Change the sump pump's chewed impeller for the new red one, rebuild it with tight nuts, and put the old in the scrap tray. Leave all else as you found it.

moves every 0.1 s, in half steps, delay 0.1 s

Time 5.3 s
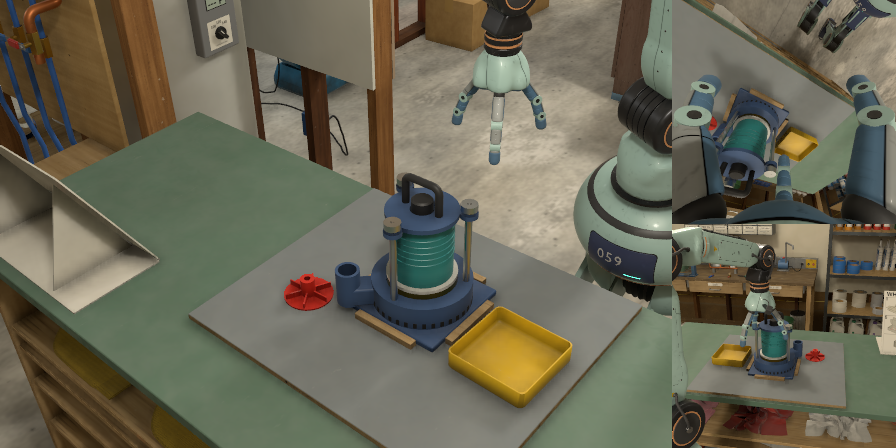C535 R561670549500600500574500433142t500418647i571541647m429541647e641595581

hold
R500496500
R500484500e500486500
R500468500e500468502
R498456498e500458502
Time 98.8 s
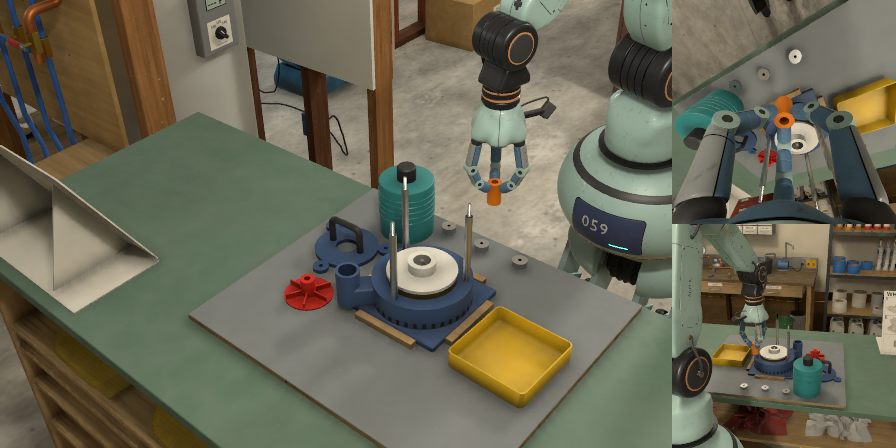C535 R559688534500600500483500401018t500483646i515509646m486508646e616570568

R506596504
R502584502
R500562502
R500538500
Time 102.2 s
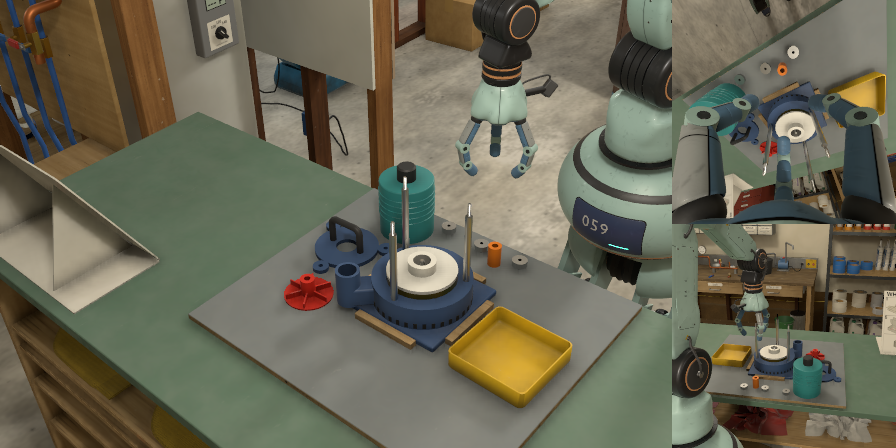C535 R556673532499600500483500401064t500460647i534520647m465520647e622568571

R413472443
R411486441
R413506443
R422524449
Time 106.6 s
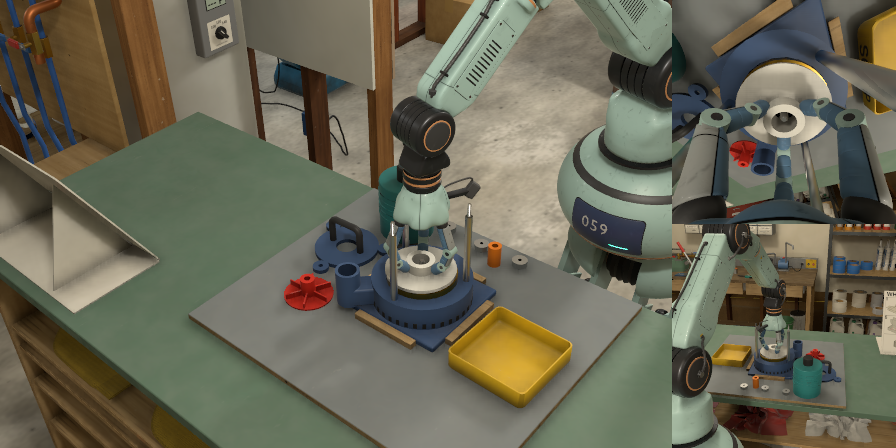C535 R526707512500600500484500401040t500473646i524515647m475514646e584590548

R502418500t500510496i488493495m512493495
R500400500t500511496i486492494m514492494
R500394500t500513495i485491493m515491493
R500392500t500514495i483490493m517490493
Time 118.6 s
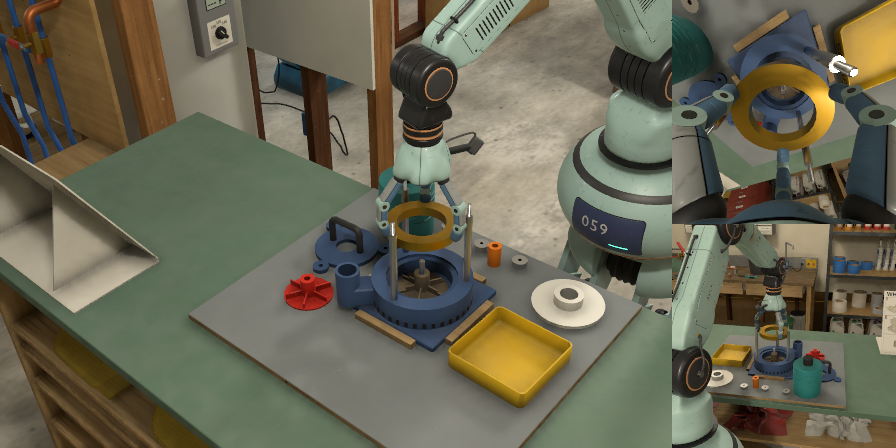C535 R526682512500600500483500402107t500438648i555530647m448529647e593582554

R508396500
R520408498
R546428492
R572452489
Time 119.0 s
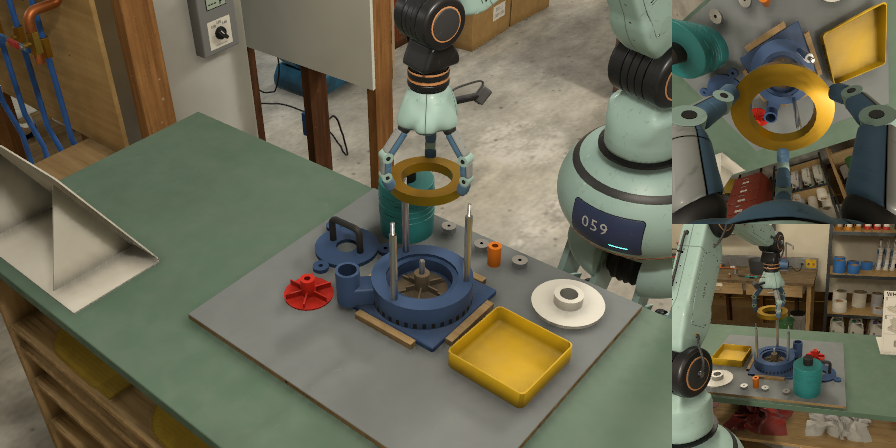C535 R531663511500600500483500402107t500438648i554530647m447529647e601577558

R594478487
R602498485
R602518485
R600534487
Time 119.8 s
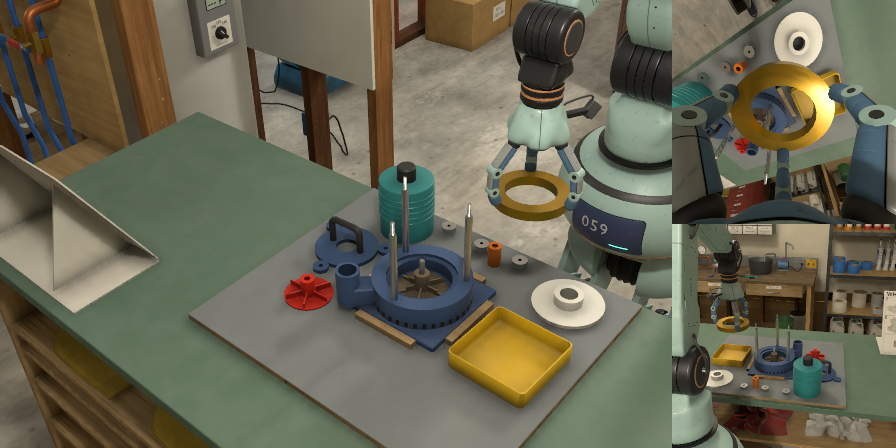C535 R571675506499600500483500401107t500438648i554530647m447529647e620570565

R562582491
R554588492
R542592494
R532596496
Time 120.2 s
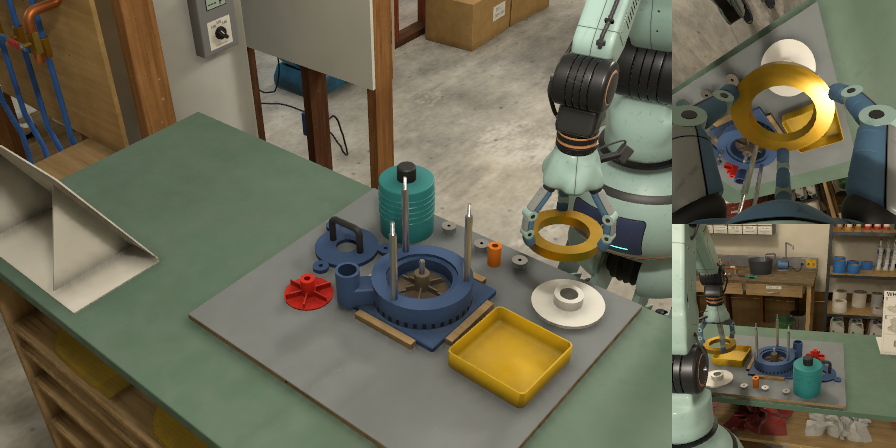C535 R582693505500600500483500401107t500438648i554530647m447529647e618571560

R520590496
R510582498
R504558500
R502534500
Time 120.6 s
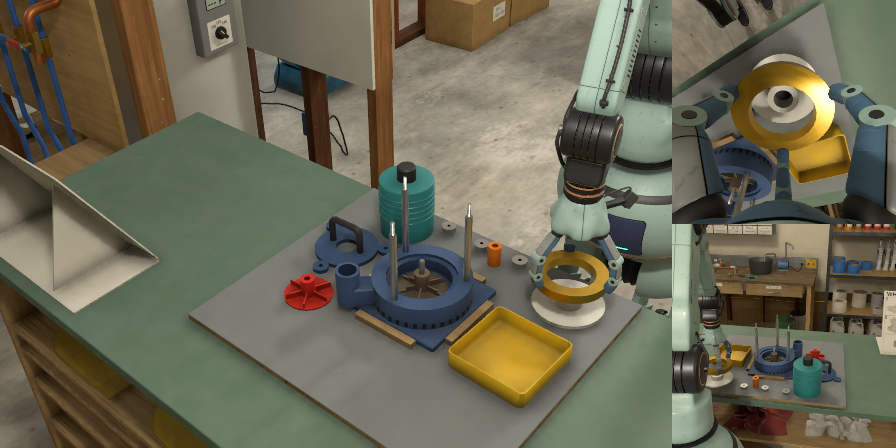C535 R586712504500600500484500401107t500438648i554530647m447529647e611577548

R502512502
hold
hold
hold
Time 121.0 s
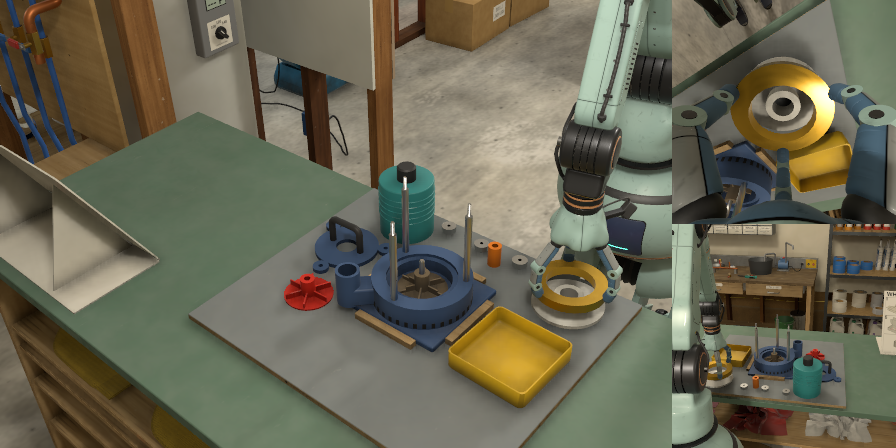C535 R586716504500600500484500401107t500438648i554530647m447529647e609579544

hold
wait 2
R500512500
R500528498t500536496i450472487m550474486
R500530500
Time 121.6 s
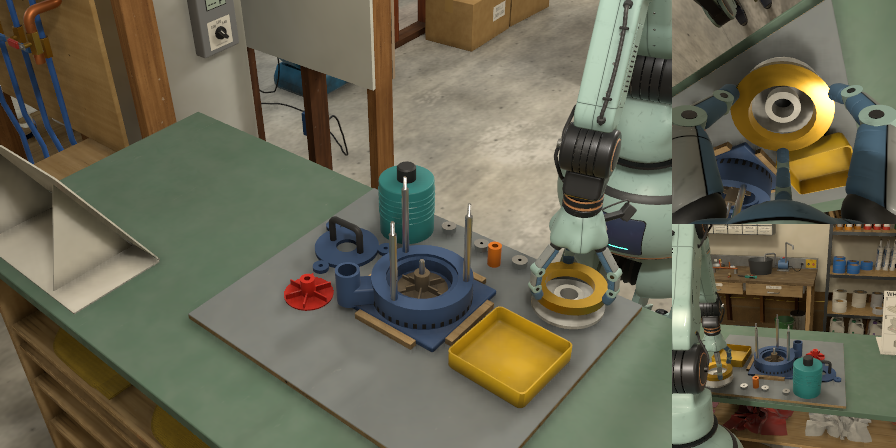C535 R586718504500600500484500401107t500438648i554530647m447529647e609580543

R500526500t500528499i461478494m539480493
R500514502t500509501i486493501m514493500
R500502500t500499500i501501500m499500500
Rt500497500i502502500m497501500
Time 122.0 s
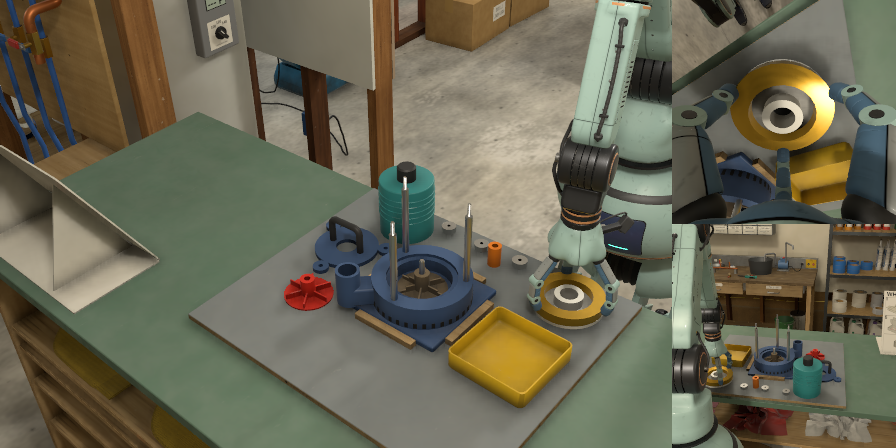C535 R586723504500600500484500401108t500436648i556530647m447529647e606583539

Rt500495500i504503500m496502500
Rt500488499i510507500m489507500
Rt500490499i510507500m490507500
Rt500495499i504503499m494505499
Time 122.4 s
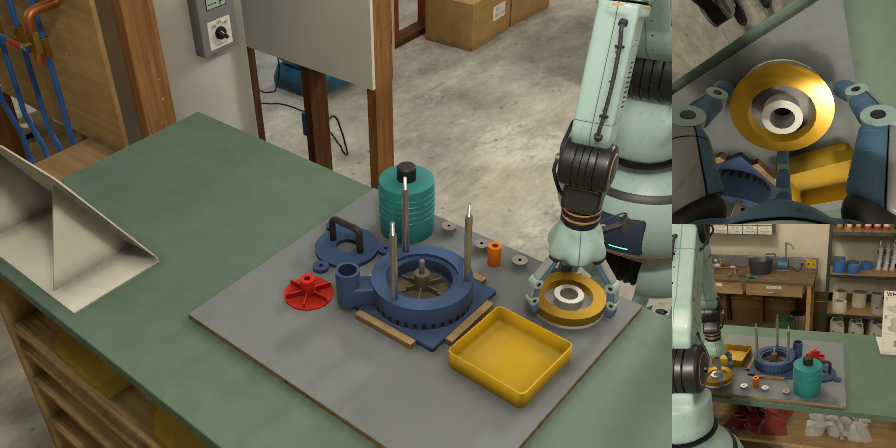C535 R586723504500600500484500401126t500428647i563535647m440533647e606583539

Rm499502500
Rt500502500
Ri499500500
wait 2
R500480500
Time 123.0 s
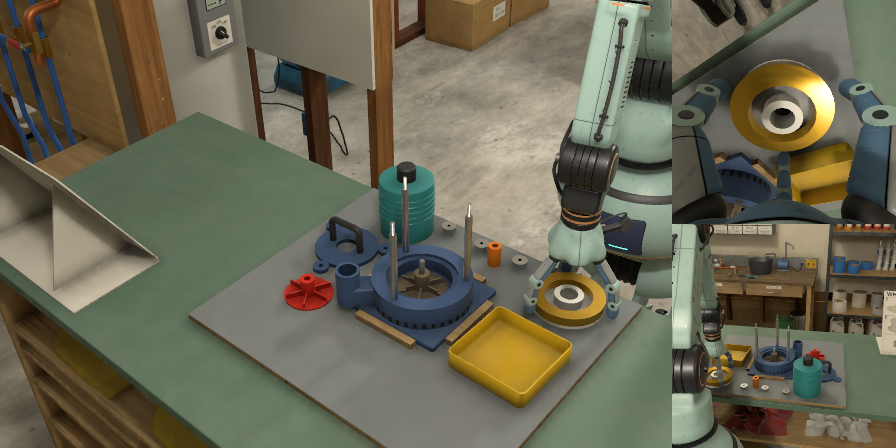C535 R586723504500600500484500401131t500426647i564537647m436537647e606583539

R500456500
R500430500
R500410500t500506500i495497500m504498500
R498398502t500512500i490494500m509495500
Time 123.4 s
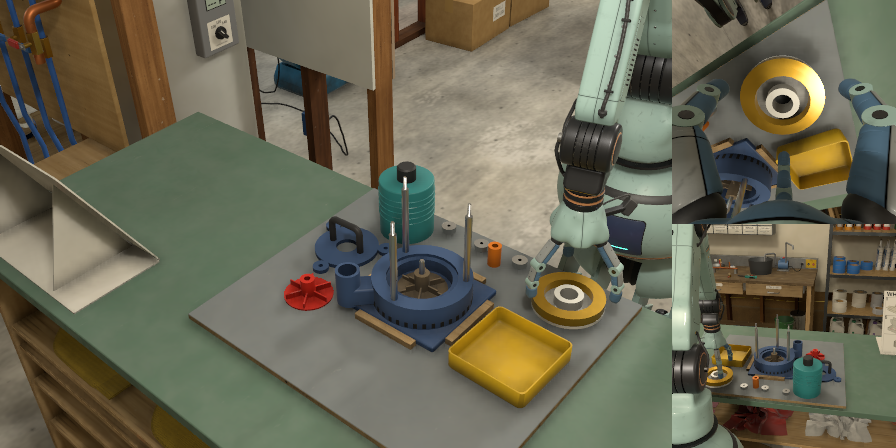C535 R586712504500600500484500401131t500426647i564537647m436537647e610578545

R494394502i490494500m509495500
R480398502t500508500i490494500m509495500
R464402504t500504500i490494500m509495500
R448410508t500504500i490494500m509495500
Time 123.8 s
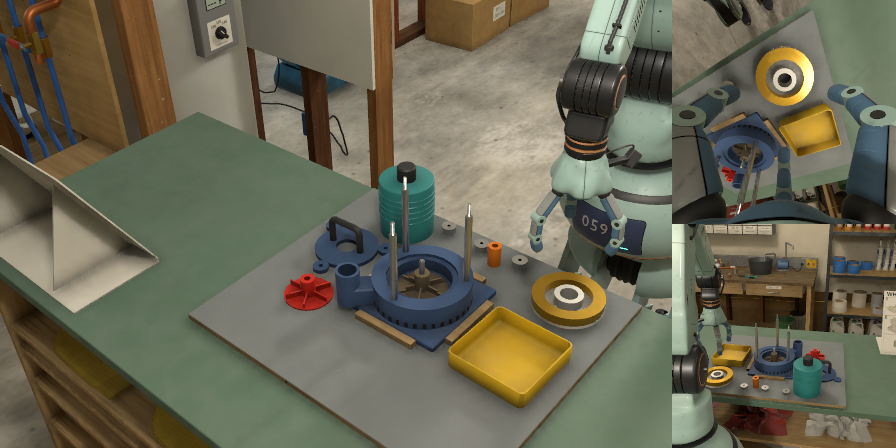C535 R582686504500600499484499401104t500439647i551529647m448530647e620570562

R436420509t500505500i490494500m509494500
R422428511t500507500i490494500m509494500
R414440513t500508500i489494500m510494500
R406452513t500508500i489494500m510494500
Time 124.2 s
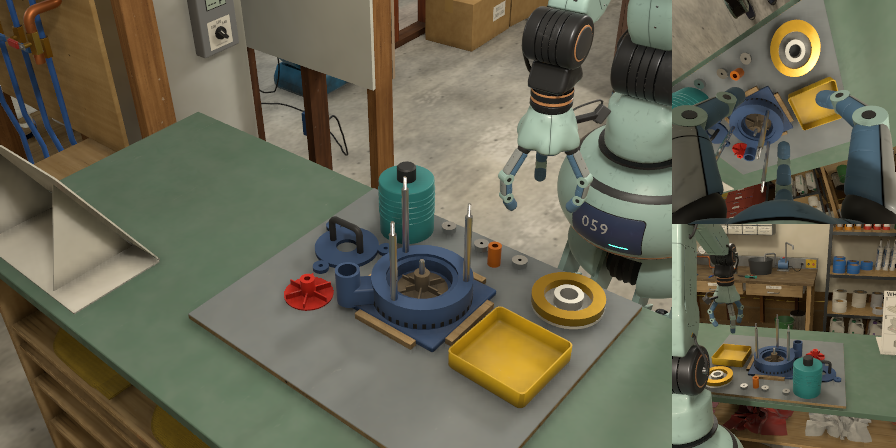C535 R569672506500600500484500401085t500445647i541523647m457524647e620569565

R402460513t500508500i489494500m511494500
R400472515t500511500i489494500m511494500
R396484515t500512500i495497500m511494500
R394498515t500512500i495498500m505497500
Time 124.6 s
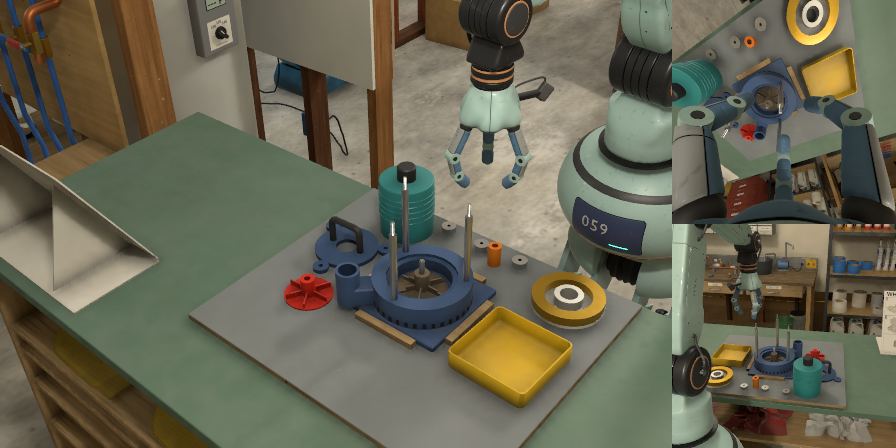C535 R547664509501600500484500401059t500456647i528516647m469518647e612572562

R400514513t500512500i498499500m504498500
R422532511t500504499i492496498m507496498
R448548508t500514495i480488491m522488491
R474568504t500505499i494496498m507496498
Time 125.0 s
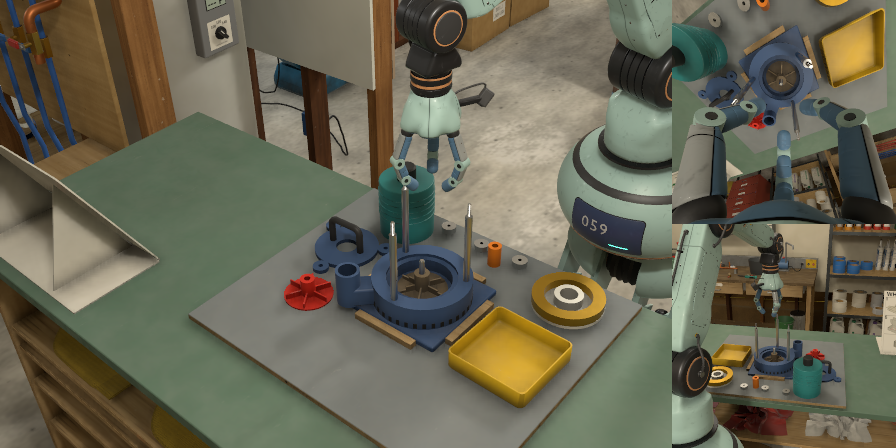C535 R528669512501600500484500401042t500468646i523514646m476514646e599578557

R492586500t500515495i487492493m514492493
R500598498t500497503i512507505m488507505
R500602500m489506504
R500598500
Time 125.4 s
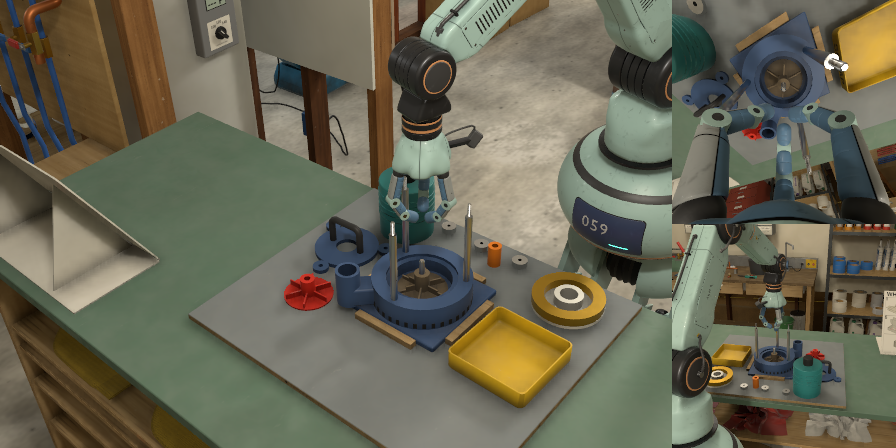C535 R526690512501600500484500401030t500475646i519511645m481511645e590584552

R500586500
R502560500
R502538500t500499500m499501500
R500518500
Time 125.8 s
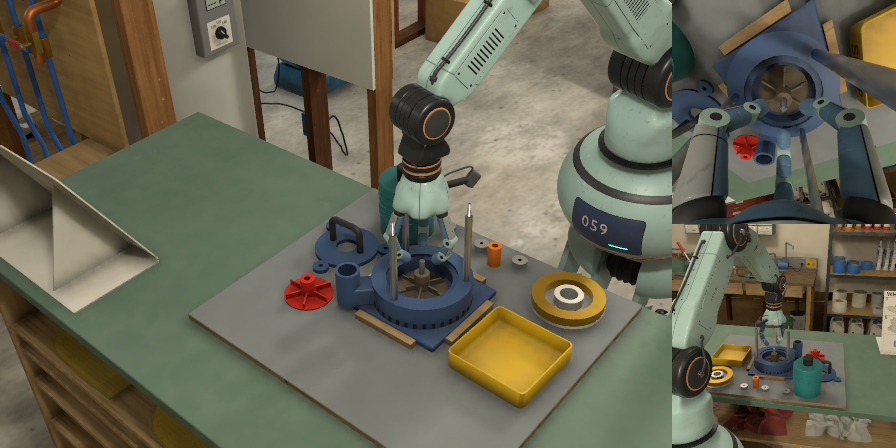C535 R526704512500600500484500401041t500471647i525514647m475514647e585589549

hold
hold
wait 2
R500512500
R500526502
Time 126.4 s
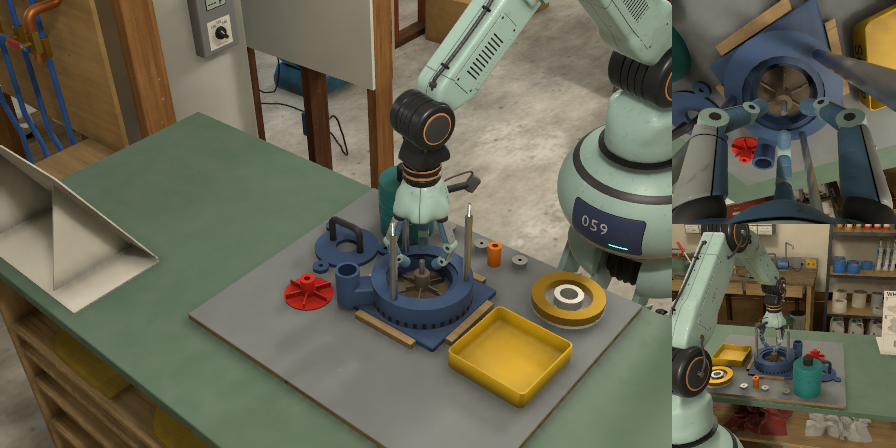C535 R526705512500600500484500401042t500471647i525514647m475514647e585589549

R500540500
R500542500
R500534500
R500522500
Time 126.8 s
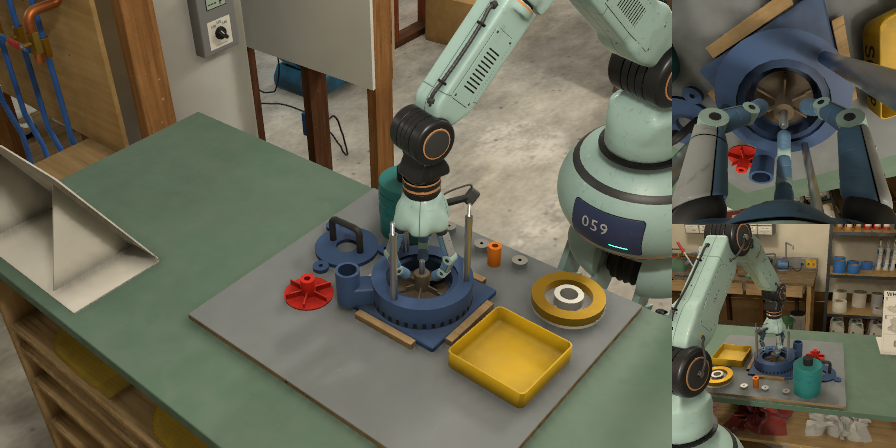C535 R526712512500600500483500401042t500471647i525514647m475515647e582592547

R500510500
hold
hold
Rt500506500i494497500m505497500
Rt500513500i489494500m510494500
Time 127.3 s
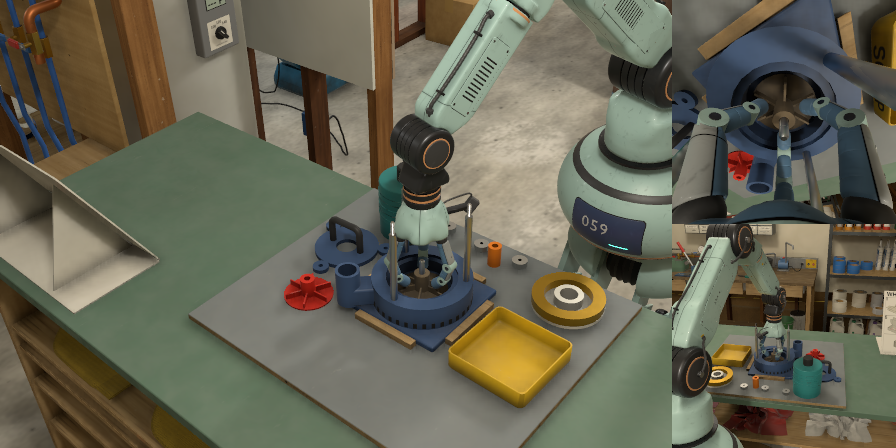C535 R526715512500600500484500401042t500471647i525514647m475514647e580594546

R500502500i489494500m510494500
Rt500502499i497498499m503498499
Rt500504497i493496496m507496496
R500500500t500508495i488493493m510494494
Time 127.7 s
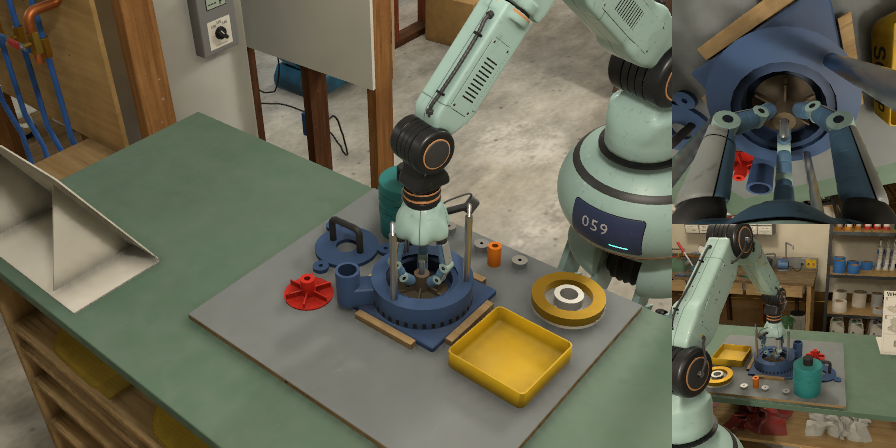C535 R526716512500600500484500401023t500481647i517510648m483510647e580594546

Rt500507497i491495495m508496496
Rt500507497i491494495m508495496
Rt500507497i490494495m509495496
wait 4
R500488500
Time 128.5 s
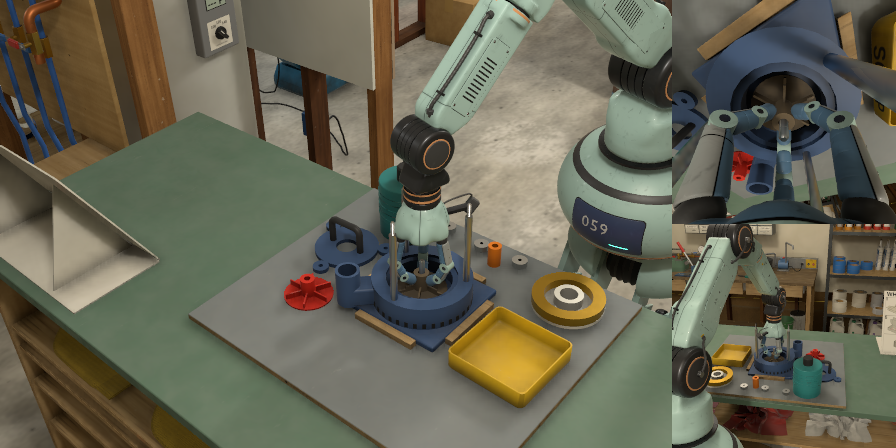C535 R526716512500600500484500401020t500481645i516509646m485509645e580594546

R500470500
R500444500
R500416500
R500400500t500509497i489494495m510494495
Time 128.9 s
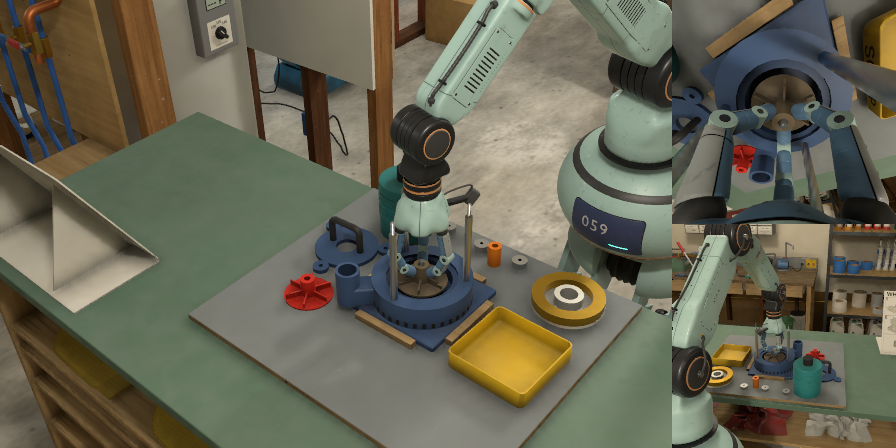C535 R526709512500600500484500401020t500481645i516509646m485509645e583591548

R500394500t500510496i487493494m512493494
R500392500t500511495i486492492m513492493
R500390500
R500396500
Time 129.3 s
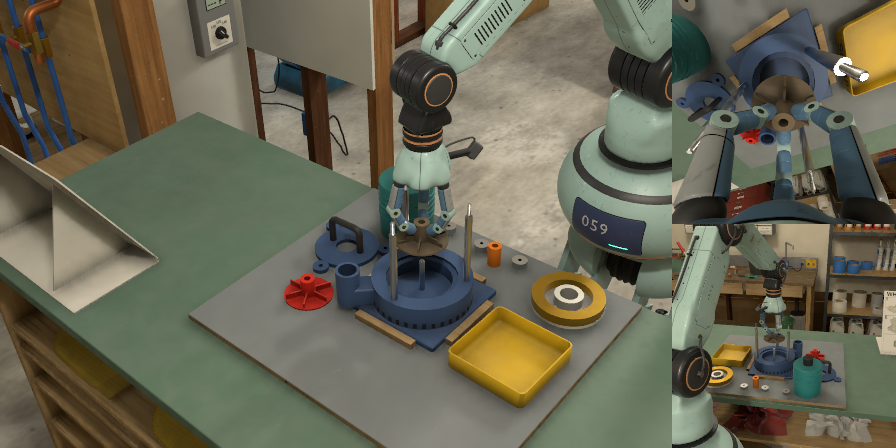C535 R526684512500600500484500401019t500482646i515509646m485509645e593582554

R500400500
R494410488
R484424468
R473446442
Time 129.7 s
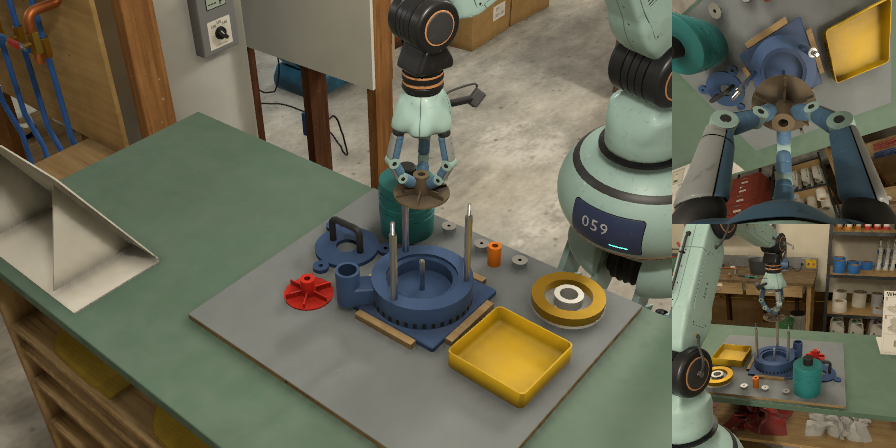C535 R525665511500600500483500401019t500482646i515509645m485509645e597579556

R461468420
R455494408
R453522406
R457546414
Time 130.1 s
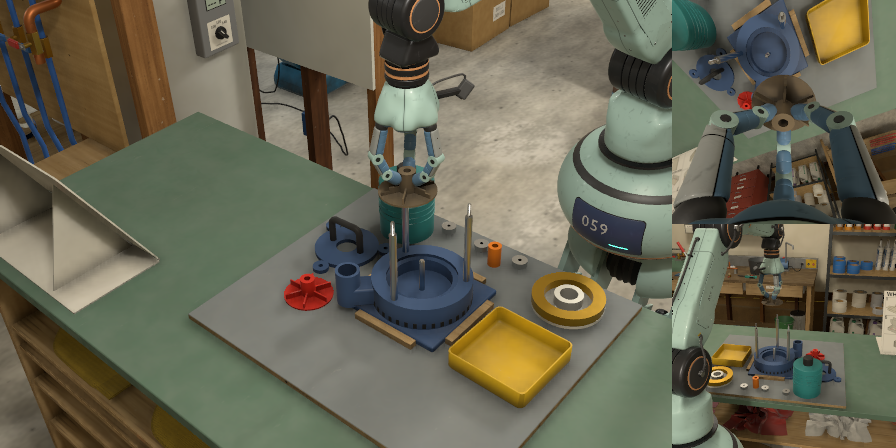C535 R518657496500600500483500401019t500482646i515509645m485509645e588588547

R463566426
R469582438
R474592450
R480600464
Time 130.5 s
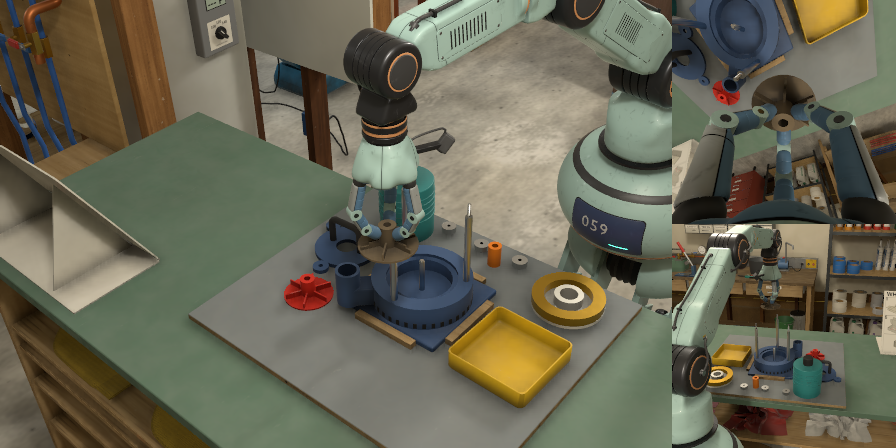C535 R509672478501600501483501401019t500482646i515509645m485509645e575609532

R486604474
R492606484
R496608492
R498604498
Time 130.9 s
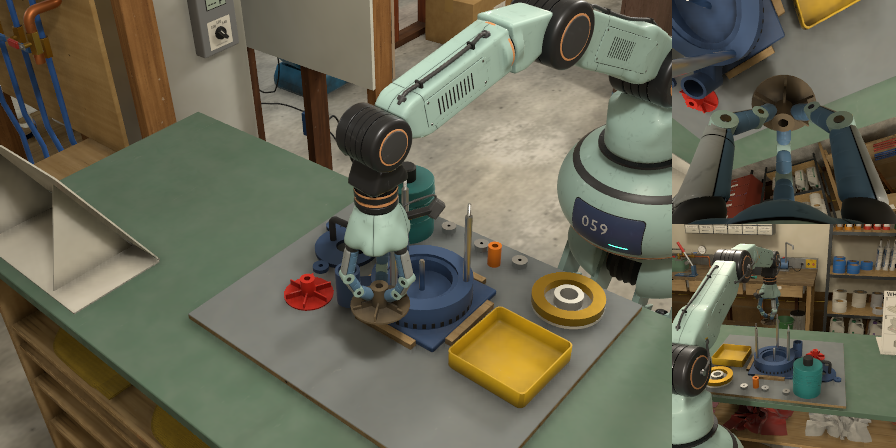C535 R507695473500600500483500401019t500482646i515509645m485509645e571619528

R500594500
R500574500
R500550500
R500526500t500509496i489494495m512494494
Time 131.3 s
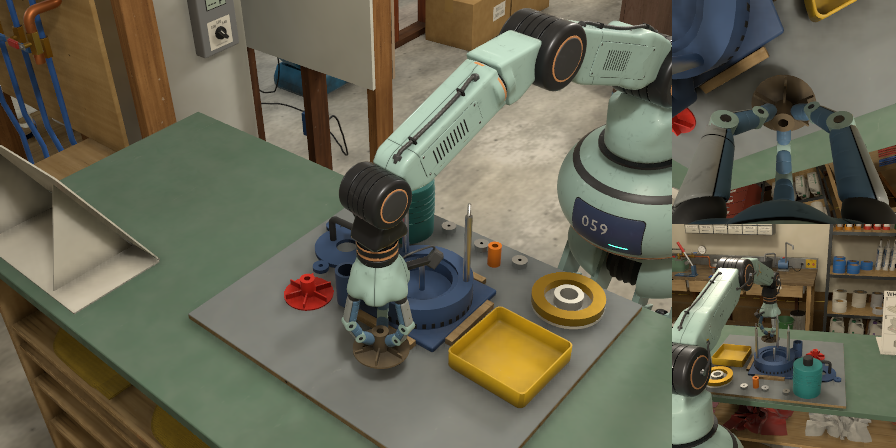C535 R507713472500600500483500401019t500482646i515509645m485509645e570624527

R500510500t500507497i492495496m509496496
hold
hold
Ri491495496
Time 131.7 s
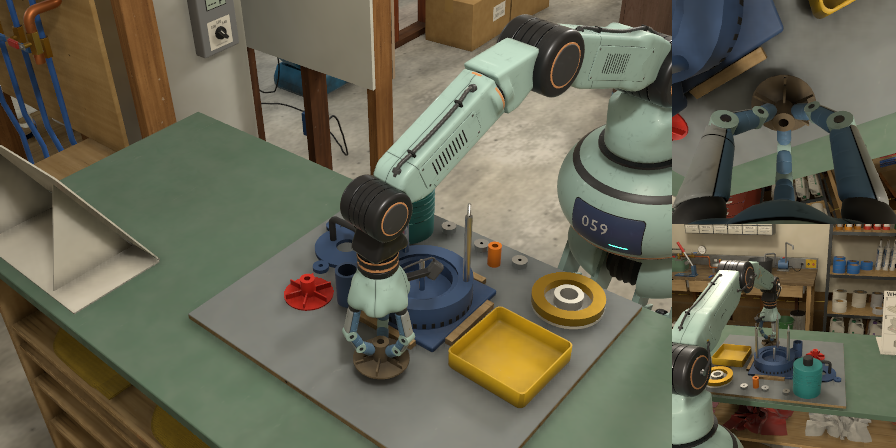C535 R507716472500600500483500401020t500482646i516509646m485509645e569625526

R500506500
R500522500
R500530500
R500528500
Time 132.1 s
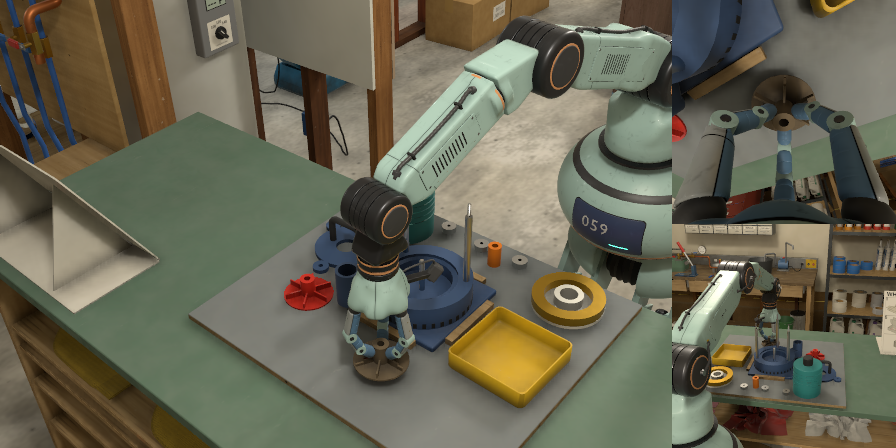C535 R507718472500600500483500401020t500482646i516509646m485509645e569626526

R500518500t500504499i495497498m504497498
Rt500499500i499500500m501500500
R500502500t500498500i502501500m498501500
Rt500496500i504502500m497502500
